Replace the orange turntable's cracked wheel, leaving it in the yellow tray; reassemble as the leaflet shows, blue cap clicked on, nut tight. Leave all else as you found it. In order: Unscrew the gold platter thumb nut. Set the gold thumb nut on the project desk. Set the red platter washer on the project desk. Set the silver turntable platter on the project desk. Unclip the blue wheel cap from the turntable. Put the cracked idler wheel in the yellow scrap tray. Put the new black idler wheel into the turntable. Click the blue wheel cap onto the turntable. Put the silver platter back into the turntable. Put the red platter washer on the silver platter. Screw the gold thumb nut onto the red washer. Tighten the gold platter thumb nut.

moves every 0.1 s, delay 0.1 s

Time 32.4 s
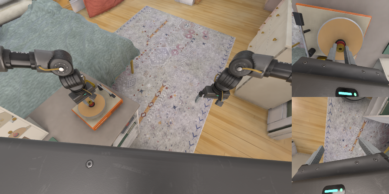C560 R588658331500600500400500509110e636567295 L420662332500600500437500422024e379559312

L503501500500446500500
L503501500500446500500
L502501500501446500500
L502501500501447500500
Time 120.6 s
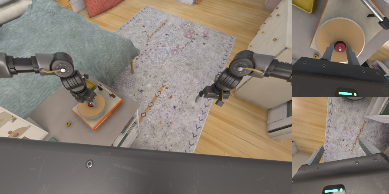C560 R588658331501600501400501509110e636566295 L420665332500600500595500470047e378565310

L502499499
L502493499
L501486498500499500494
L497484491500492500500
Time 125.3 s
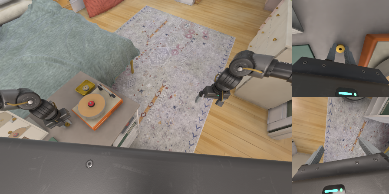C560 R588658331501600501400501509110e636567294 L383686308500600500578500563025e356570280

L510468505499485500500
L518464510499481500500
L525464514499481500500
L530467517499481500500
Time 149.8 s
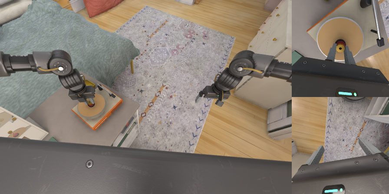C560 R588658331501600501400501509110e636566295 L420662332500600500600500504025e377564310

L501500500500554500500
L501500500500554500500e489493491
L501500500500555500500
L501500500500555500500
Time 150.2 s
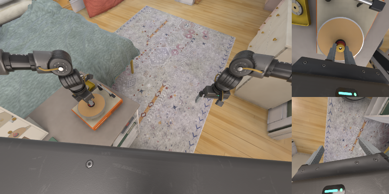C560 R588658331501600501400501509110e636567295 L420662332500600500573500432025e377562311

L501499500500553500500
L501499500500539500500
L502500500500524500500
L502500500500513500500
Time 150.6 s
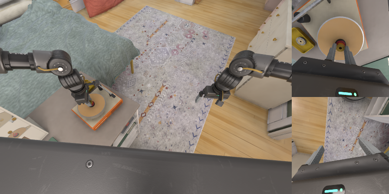C560 R588658331501600501400501509110e636566295 L420662332500600500518500402026e378560311

L502500500500507500500
hold
hold
L502500500500518500500
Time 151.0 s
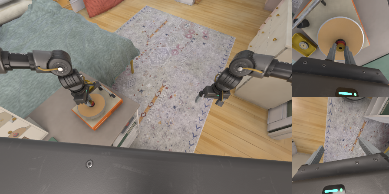C560 R588658331501600501400501509110e636566295 L420662332500600500509500400026e378560311

L502500500500537500500e490496491
L503500500500544500500
L503500499500543500500
L502500499500534500500
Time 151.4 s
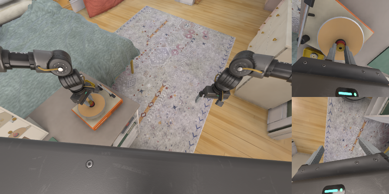C560 R588658331501600501400501509110e636567295 L420662332500600500462500408026e378558312

L502500499499522501500
L502500499499512501500
L502500499500506500500
hold
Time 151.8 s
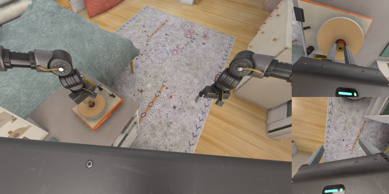C560 R588658331501600501400501509110e636567294 L420662332500600500437500422026e379558313

L502500499500501500500
hold
hold
L502500499500500500516
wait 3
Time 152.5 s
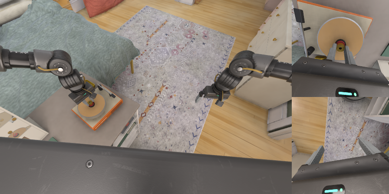C560 R588658331501600501400501509110e636567294 L420662332500600500436500423029e379558312

hold
hold
L502499500
L502497500
L502489499499499500500
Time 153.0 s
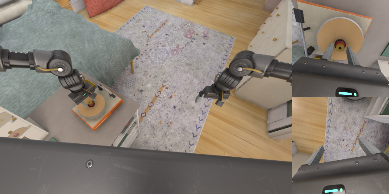C560 R588658331501600501400501509110e636567295 L420662332500600500436500423042e379558312

L503478496499496500500
L504468490500494500500e481482483
L505462484500494500500e478479481
L506461479500494500500e478479477
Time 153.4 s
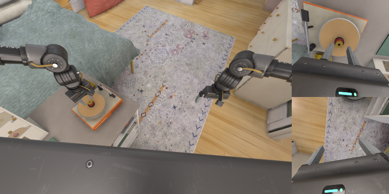C560 R588658331501600501400501509110e636567294 L420653330500600500440500420042e377552311

L507464476499493500500e479484477
L507470475499493501500e479487478
L507477478499494501500
L506486482499494500500
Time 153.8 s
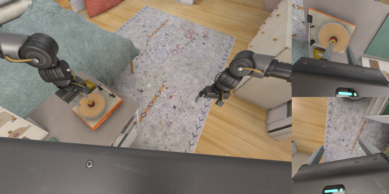C560 R588658331501600501400501509110e636567295 L421638321500600501448500415042e374543308

L505496488499494500500
L504500493499495500500
hold
L503501499
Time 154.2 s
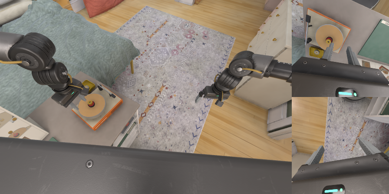C560 R588659331501600501400501509110e636567295 L422635315500600500455500411042e374541308

L503501499
hold
hold
hold
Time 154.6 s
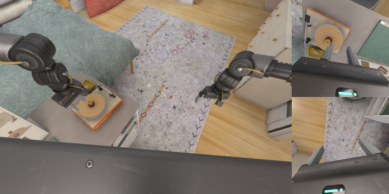C560 R588659331501600501400501509110e636567295 L422635315500600499455500411042e374542308

hold
hold
hold
hold
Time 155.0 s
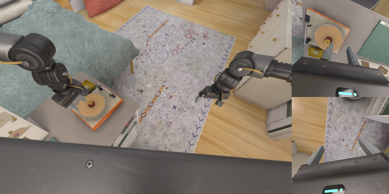C560 R588659331501600501400501509110e636567295 L422635315500600499455500411042e374542308

done
